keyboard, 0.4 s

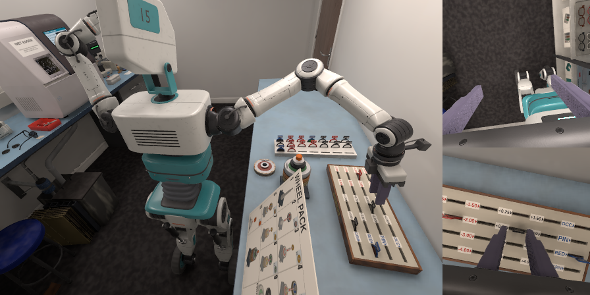R 457 599 426, 18 98 -3, -16 0 -99, 36. L -350 267 991, 0 100 0, 98 0 -20, 128. Base. Camera 700, -7 62 78, 99 11 0

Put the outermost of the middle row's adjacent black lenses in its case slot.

R> d19 r29 w66 q20 j2
